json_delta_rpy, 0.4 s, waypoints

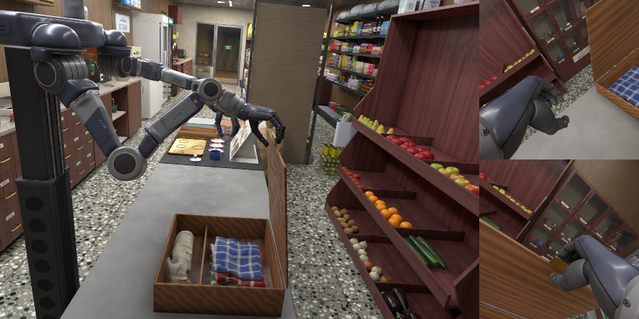R 672 -167 476, 45 1 -89, 89 1 45, 20, tips 15 29 125, 21 64 126, 4 65 126, -13 65 121, -28 67 109. L 536 247 372, 11 -24 -96, -96 24 -17, 30, tips 15 -25 124, 21 -69 125, 4 -69 125, -12 -70 122, -27 -72 109. Base. Camera 537 -1126 745, 4 94 -33, 100 -2 8

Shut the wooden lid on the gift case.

{"right": {"position": {"x": -37.3, "y": -0.8, "z": -7.4}, "rotation": {"roll": 0.0, "pitch": -0.9, "yaw": 0.0}, "thumb": {"thumb_x": 0.1, "thumb_y": -0.3, "thumb_z": 0.1}, "index": {"index_x": 0.0, "index_y": 0.1, "index_z": 0.0}, "middle": {"middle_x": 0.0, "middle_y": 0.2, "middle_z": 0.1}, "little": {"little_x": 0.2, "little_y": -0.2, "little_z": 0.0}}, "left": {"position": {"x": -0.2, "y": -0.2, "z": 0.2}, "thumb": {"thumb_x": -0.1, "thumb_y": 0.8, "thumb_z": 0.0}, "index": {"index_x": 0.0, "index_y": 0.1, "index_z": 0.0}, "middle": {"middle_x": 0.4, "middle_y": -0.6, "middle_z": 0.4}, "ring": {"ring_x": 0.0, "ring_y": -0.2, "ring_z": 0.0}, "little": {"little_x": 0.0, "little_y": -0.1, "little_z": 0.0}}}
